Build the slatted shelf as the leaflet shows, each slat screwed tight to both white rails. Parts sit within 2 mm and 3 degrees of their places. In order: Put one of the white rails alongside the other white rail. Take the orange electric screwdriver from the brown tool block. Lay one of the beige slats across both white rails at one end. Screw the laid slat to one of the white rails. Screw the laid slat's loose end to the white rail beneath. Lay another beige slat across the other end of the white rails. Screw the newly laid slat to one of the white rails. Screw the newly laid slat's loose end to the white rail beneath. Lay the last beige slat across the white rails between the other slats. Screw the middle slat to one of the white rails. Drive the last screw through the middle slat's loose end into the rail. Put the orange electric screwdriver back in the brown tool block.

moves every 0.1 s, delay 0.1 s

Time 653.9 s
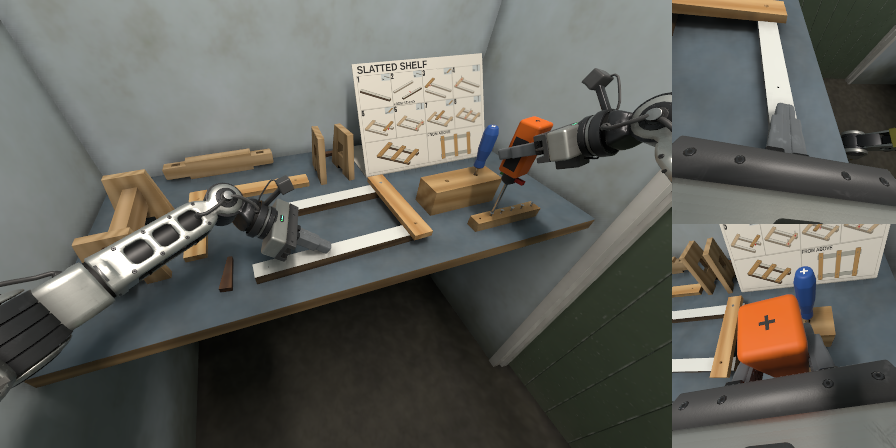C542 R588568381462558572588500547042e612561274 L497606350583556505505501400000e414571286

R500477500
R497470499
R491468499
R476470496
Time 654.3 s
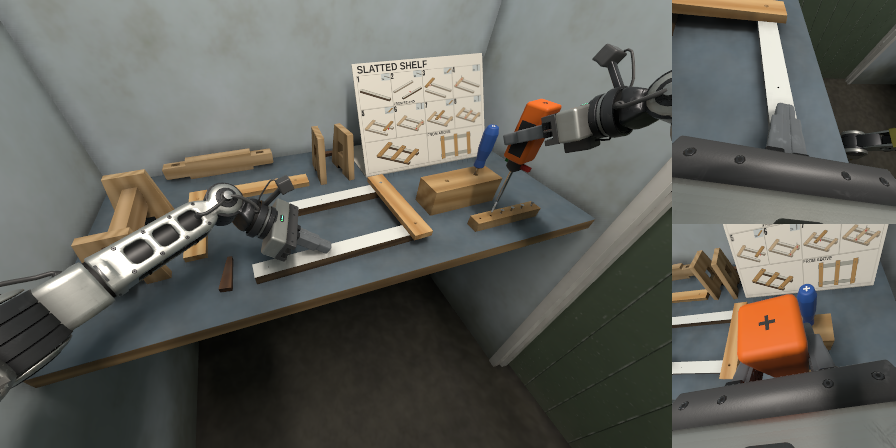C542 R588560381462558572588500547042e612558276 L497606350583556505505501400000e414571285

R460474492
R450482490e491502511
R448489490
R447495490
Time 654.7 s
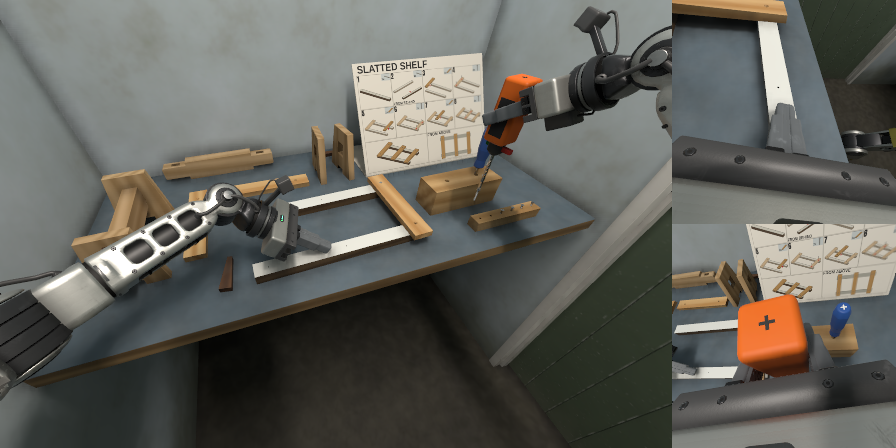C542 R570549378462558572588500547042e610556280 L497605350583556505505501400000e414571286

R448498490
R452504491
R458510492
R471517494
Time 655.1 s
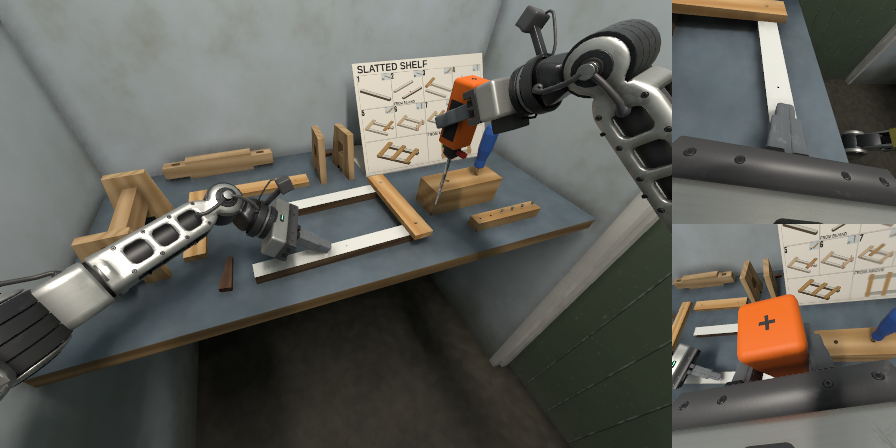C542 R548549373462558572588500547042e604558285 L497605350583556505505501400000e414571286

R484521497
R494519499
R499515499
R500508500
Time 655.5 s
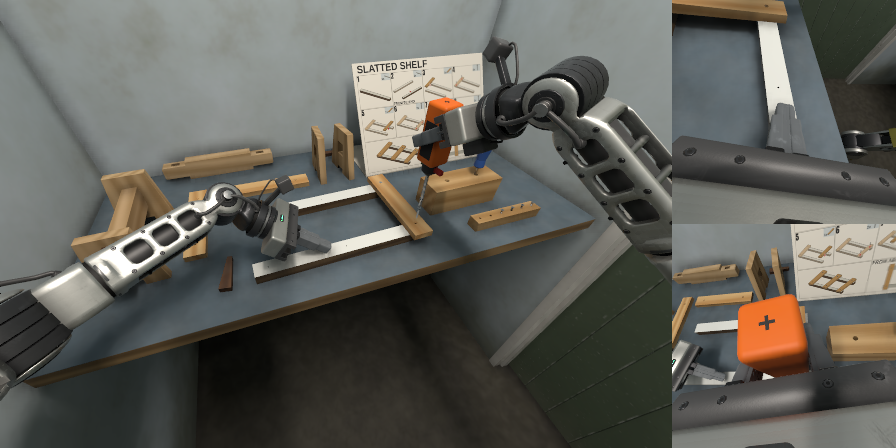C542 R542558372462558572588500547042e602563285 L497605350583556505505501400000e413571285

hold
hold
hold
R501501500
R501503501
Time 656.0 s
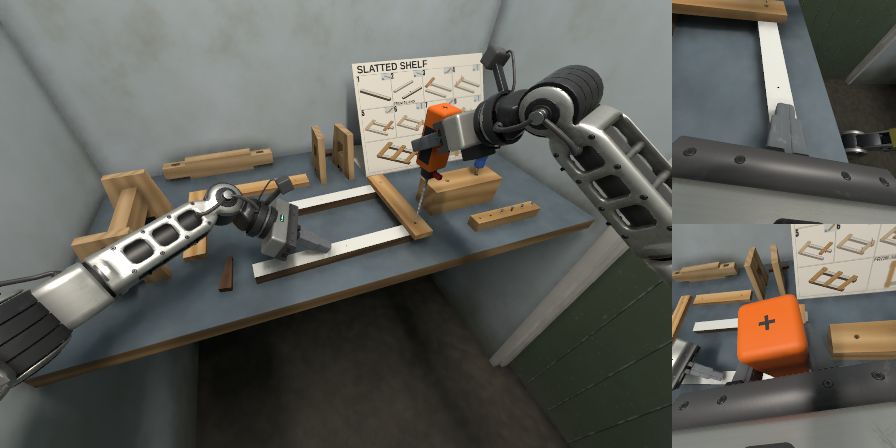C542 R542559372462558572588500547042e602564284 L497605350583556505505501400000e414571285

R501506501
R500508500
R500508500
R500507500
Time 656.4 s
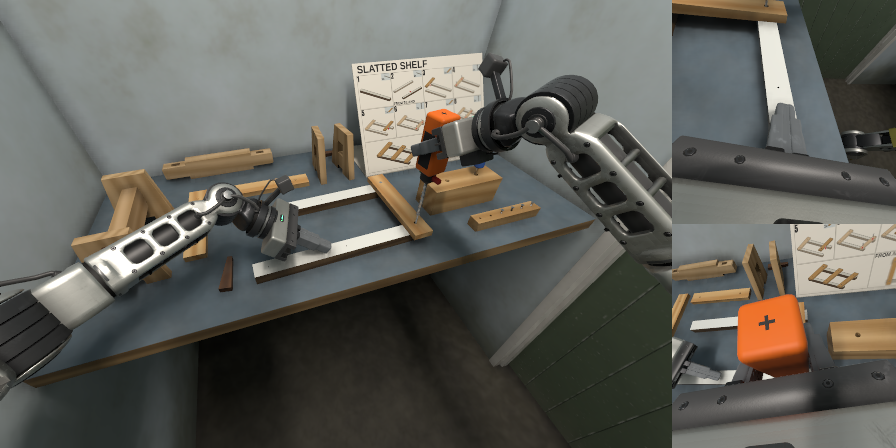C542 R542562372462558572588500547042e602565283 L497605350583556505505501400000e414571285

R500506500
R500505500
R500503500
R501502500
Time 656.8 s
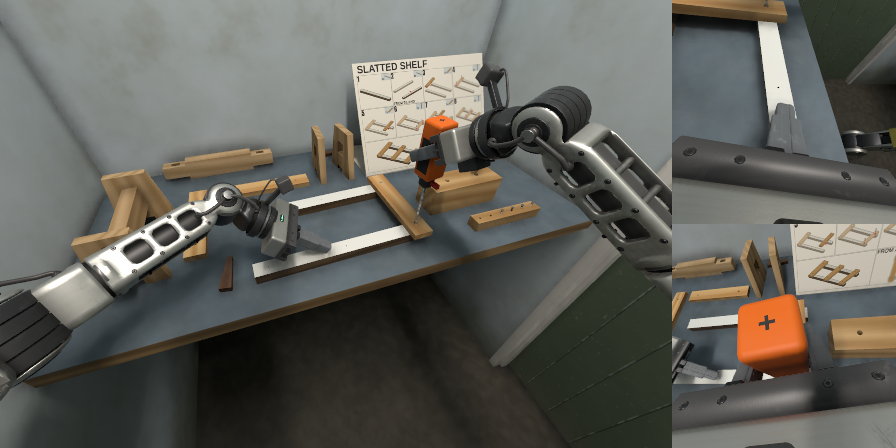C542 R542564372462558572588500547042e602566282 L497605350583556505505501400000e414571285

R501502500
hold
hold
R500503500
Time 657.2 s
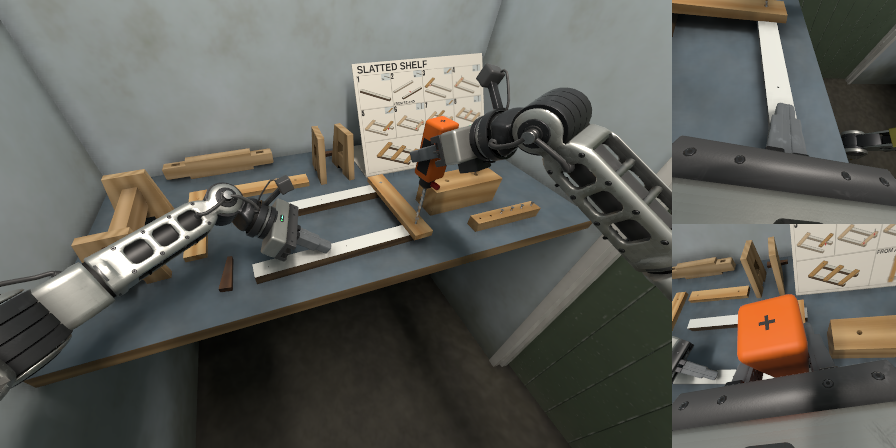C542 R542564372462558572588500547042e602566282 L497605350583556505505501400000e414571286

R500504500
L500506500
R500505501
R500506501
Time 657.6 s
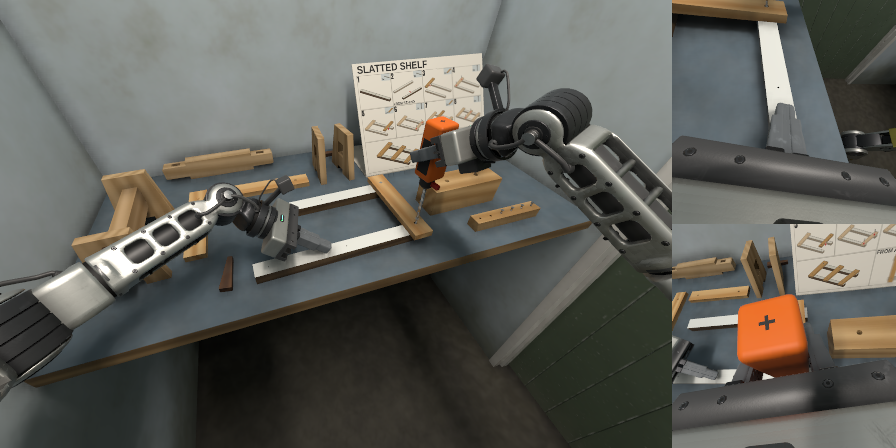C542 R542564372462557572588500547042e603566282 L497605350583556505505501400000e414571286

hold
R500507501
R501508501
R501509500
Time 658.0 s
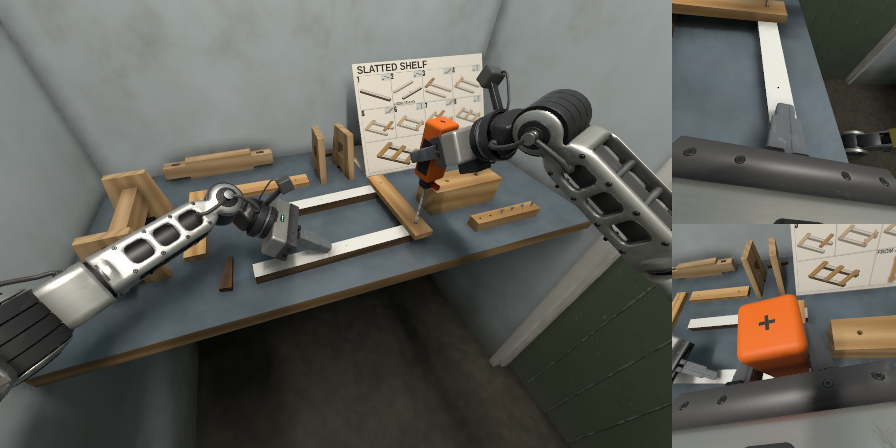C542 R542564372461557572588500547042e603566282 L497605350583556505505501400000e414571286

R500510500
R500511501
hold
R501512501
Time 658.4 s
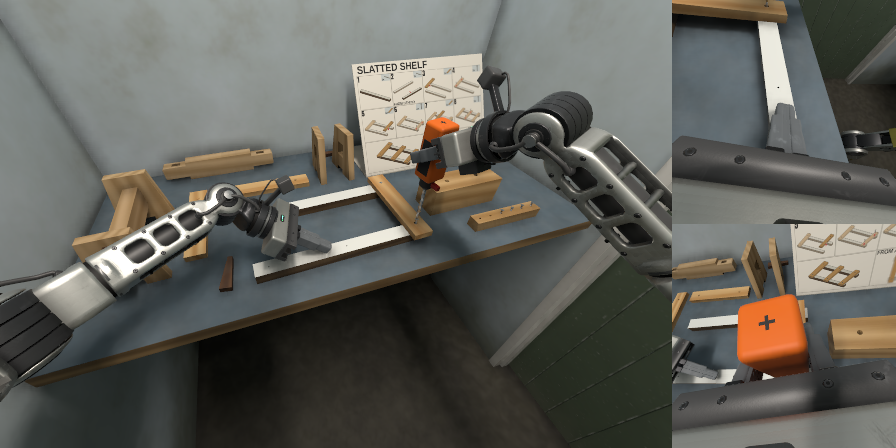C542 R542565372461557573588500547042e603566282 L497605350583556505505501400000e414571286

hold
hold
hold
hold
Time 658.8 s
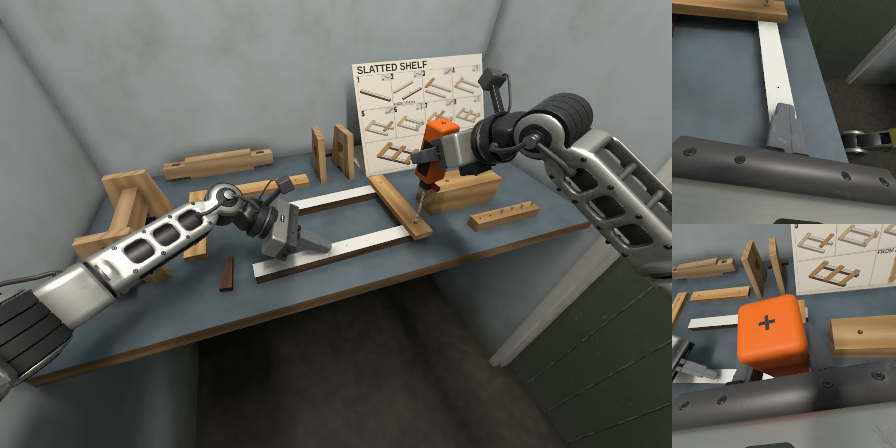C542 R542565372461556573588500547042e603566281 L497605350583556505505501400000e414571286

R500513501
R500514501
R501515501
R501516501
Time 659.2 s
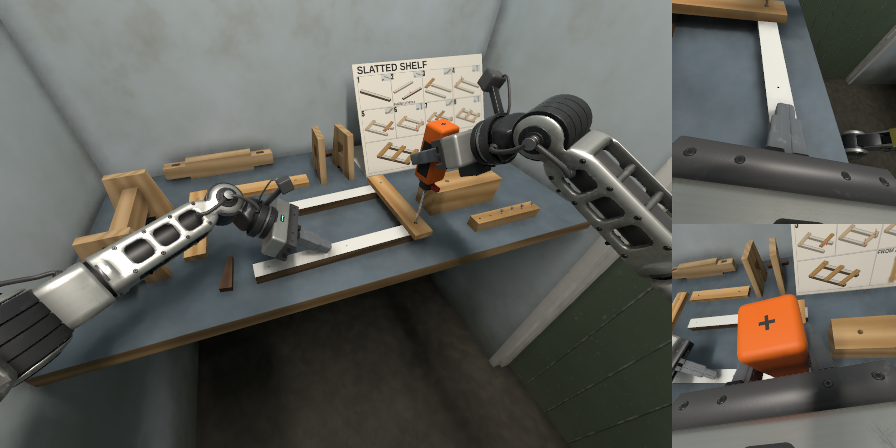C542 R542565372461556573588500547042e603567281 L497605350583556505506501400000e414571286

R501516502
R500517502
hold
hold
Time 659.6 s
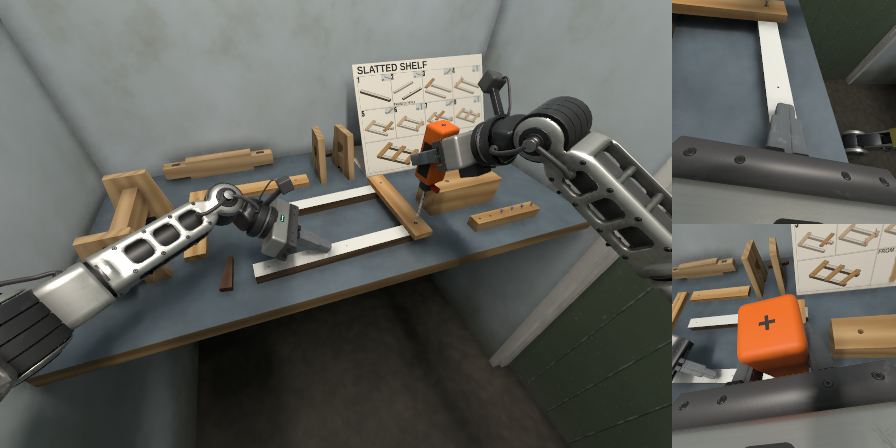C542 R542566372461556573588500548042e603567281 L497605350583556505506501400000e414571286

hold
R500516502
R501516502
R501516502
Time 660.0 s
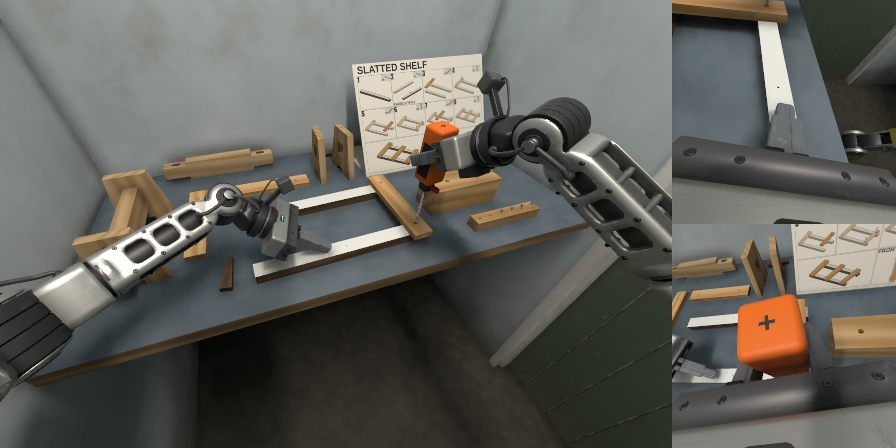C542 R542566372461556573588500548042e603567281 L497605350583556505506501400000e414571286

R501516502
hold
R500516502
R500516502
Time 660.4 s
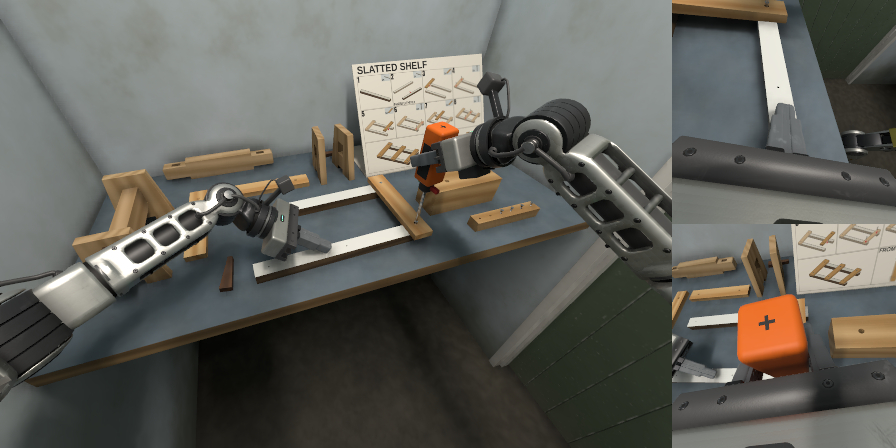C542 R542566372460556573588500548042e603567281 L497605350583556505506501400000e414571286

R501516502
R501517502
hold
hold
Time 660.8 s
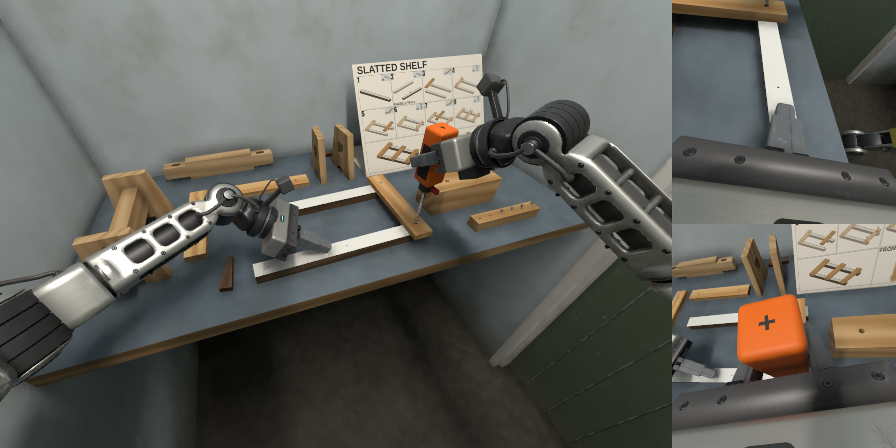C542 R542567372460556573588500548042e603567281 L497605350583556505506501400000e414571286

R501517502
hold
hold
R501517502
